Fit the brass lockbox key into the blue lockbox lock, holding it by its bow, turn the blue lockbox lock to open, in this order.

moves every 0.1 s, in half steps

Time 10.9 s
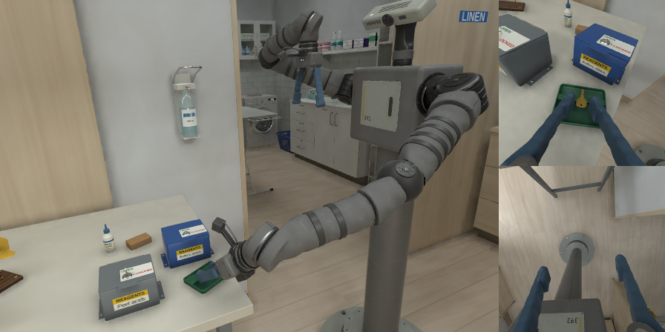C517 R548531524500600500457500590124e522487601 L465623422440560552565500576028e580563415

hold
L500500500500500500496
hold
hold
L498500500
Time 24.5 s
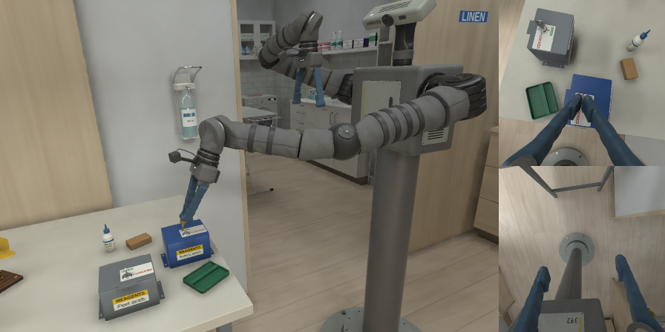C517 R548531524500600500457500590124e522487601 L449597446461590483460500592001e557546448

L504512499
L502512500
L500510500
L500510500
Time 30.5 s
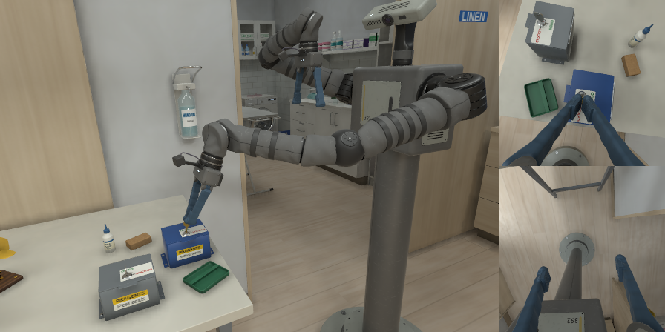C517 R548531524500600500457500590124e522487601 L451599447461590483460500592001e559550446

hold
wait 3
L500502498
L498504498
L495504497
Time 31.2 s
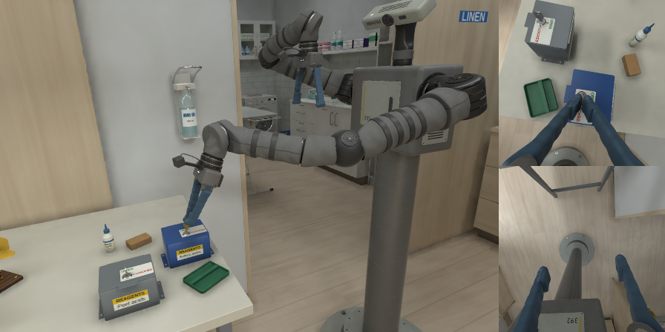C517 R549531524500600500457500590124e522487601 L451600447461590483460500592001e559550446

hold
L493504495
L493506495
hold
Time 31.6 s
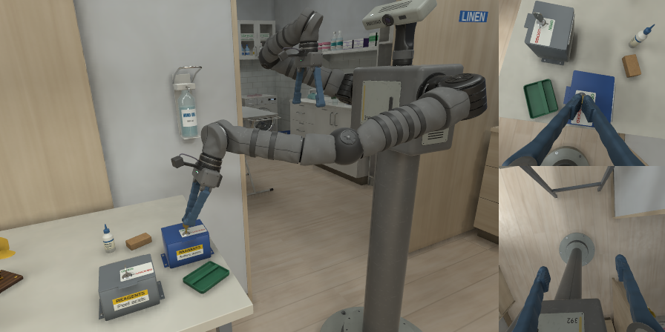C517 R549531524500600500457500590124e522487601 L450600447461591483460500592001e558549447

L493508497
hold
hold
hold
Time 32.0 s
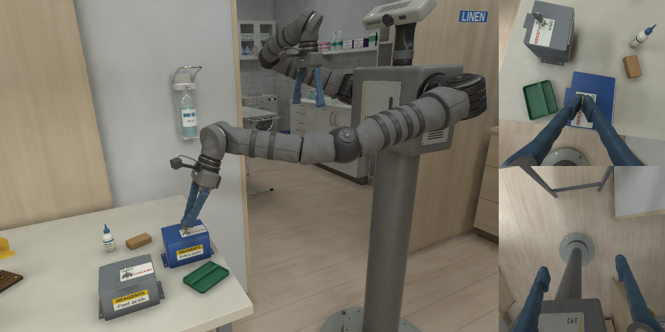C517 R548531524500600500457500590124e522487601 L449601446461591483460500592001e558548448

L498502500
hold
hold
hold
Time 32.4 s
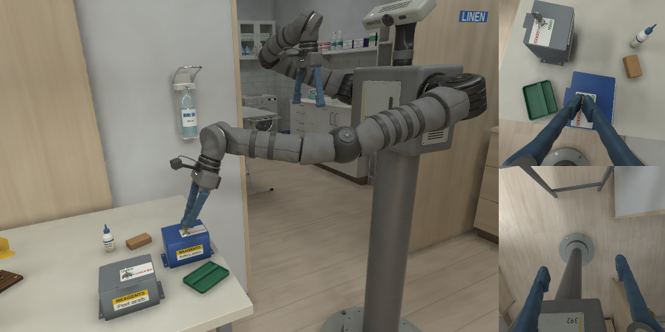C517 R549531524500600500457500590124e522487601 L449601446461591483460500592001e558548448

hold
L498504500
L498508500
L500510498
L500512498
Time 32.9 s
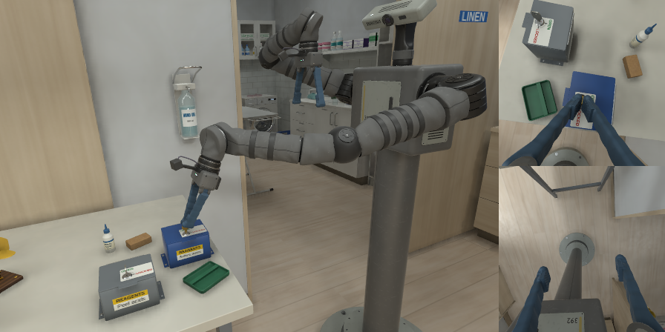C517 R549531524500600500457500590124e522487601 L449601447461590483460500592001e558548448

L500512498
L500512498
hold
hold
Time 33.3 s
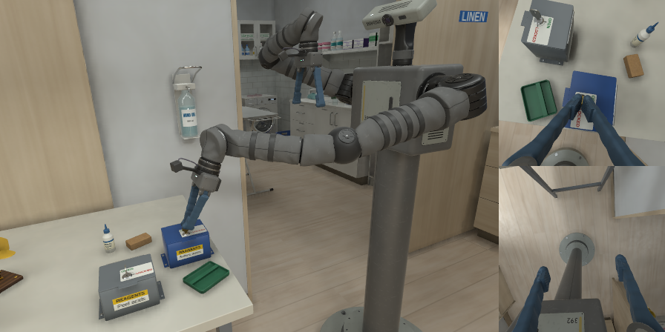C517 R548531524500600500457500590124e522487601 L449603446461590483460500592001e558549449

hold
L500504500502494502500
L500504500507484503500
L500502500513470506500
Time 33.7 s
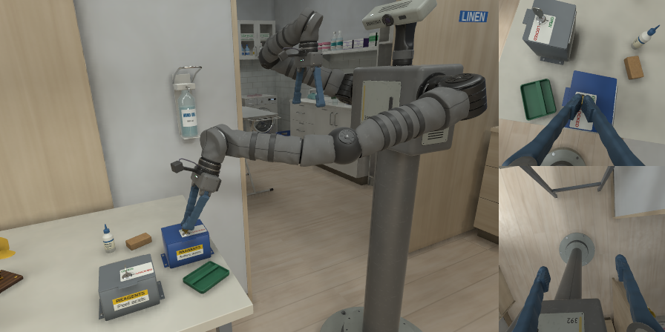C517 R549531524500600500457500590124e522487601 L449603446461590483458499591001e558549449

L498502502520456508500
L498502502524444509500
L498502502527436513500
L498502502529430513500
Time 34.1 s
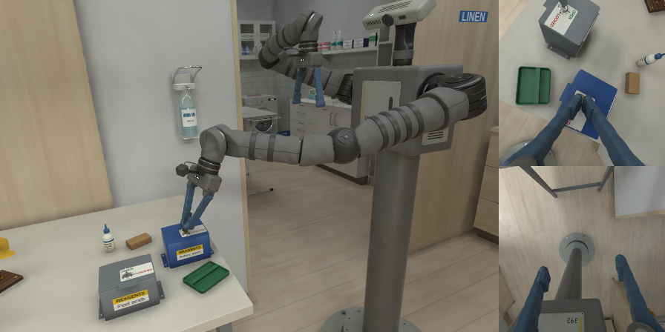C517 R548531524500600500457500590124e522487601 L449603447460590483432483571001e558549450

L498502502531428514500
L496502503533426514500
L496502503533428514500
L496500501533428514500
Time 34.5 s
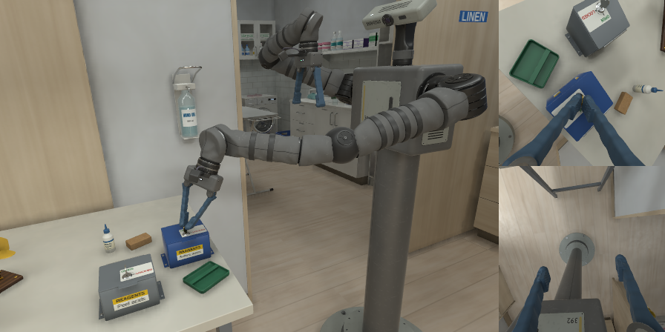C517 R548531524500600500457500590124e522487601 L448603447460590483412468534002e557549452

L496500501533428514500
L496500501531428512500
L496500501531430512500
L496500501529436513500
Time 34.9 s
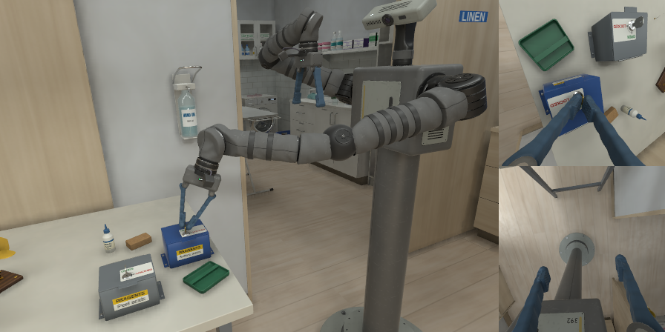C517 R548531524500600500457500590124e522487601 L448603447461591483408460496002e556548454

L496500501527440513500
L498500500523448512500
L498500500520454508500
L498500500518462507500
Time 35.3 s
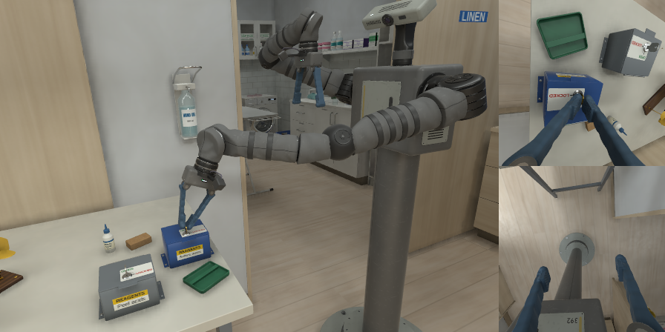C517 R548531524500600500457500590124e522487601 L447603447461591483419458460002e556548455

L498500500514468507500
hold
L500500500505488503500
hold
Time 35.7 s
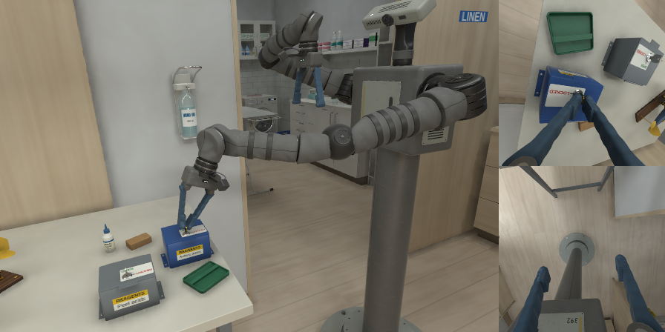C517 R548531524500600500457500590124e522487601 L447603447461590483425458449003e556548455

hold
hold
L500500500500500500512
hold
hold
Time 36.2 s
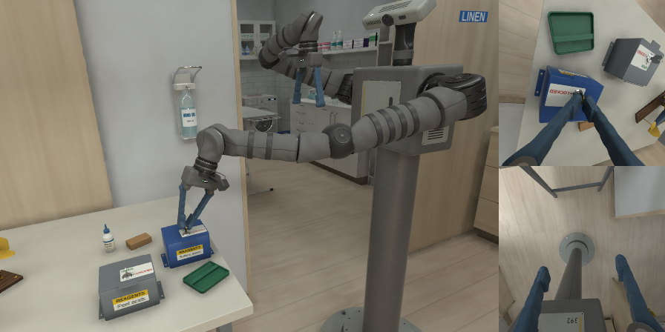C517 R548531524500600500457500590124e522487601 L447603447461591483425458449010e556547455

hold
L500498500500500500504
L502490502
L507478503500500500510
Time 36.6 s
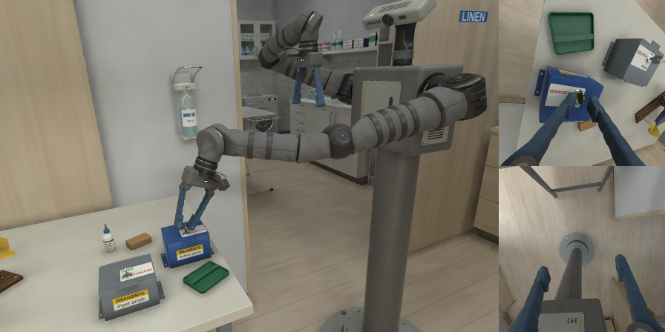C517 R548531524500600500457500590124e522487601 L447602447461591483425458449022e556547455

L514456507
L522434510500500500515e509518474
L529410513
L537396513500500500511
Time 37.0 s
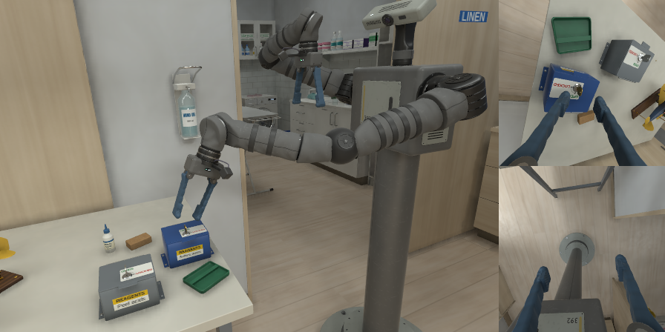C517 R548531524500600500457500590124e522487601 L450593448460590483425458449047e558550452

L538396517
L535404513500500500504
L526426509
L518448507
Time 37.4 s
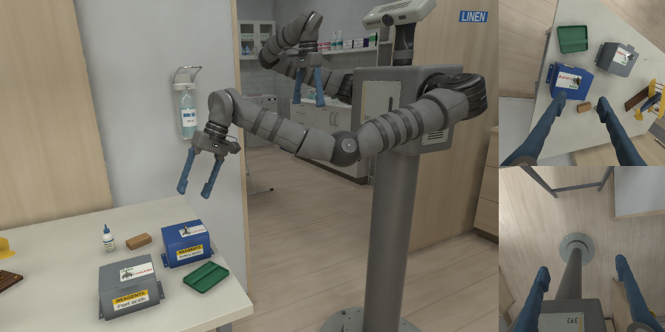C517 R548531524500600500457500590124e522487601 L456577451460590483425457449060e558551450

L509470504
hold
hold
hold
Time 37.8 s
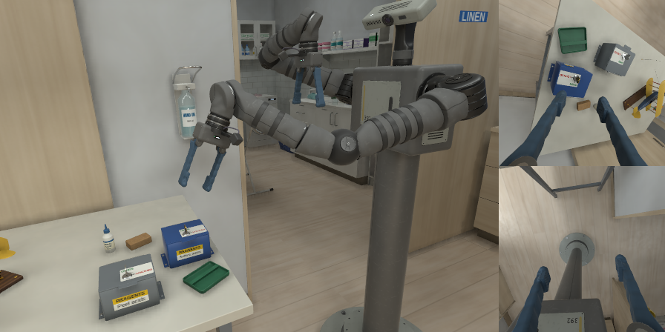C517 R548531524500600500457500590124e522487601 L457574451460590483425457449060e558550451

hold
hold
hold
hold
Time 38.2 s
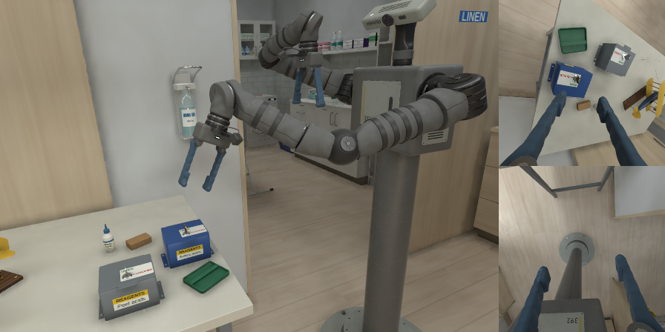C517 R548531524500600500457500590124e522487601 L457574451460590483425458449060e558550451

hold
hold
hold
hold
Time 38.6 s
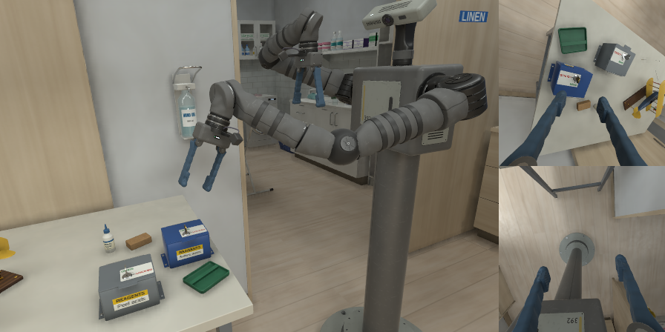C517 R548531524500600500457500590124e522487601 L457574451460590483425458449060e558550451

done
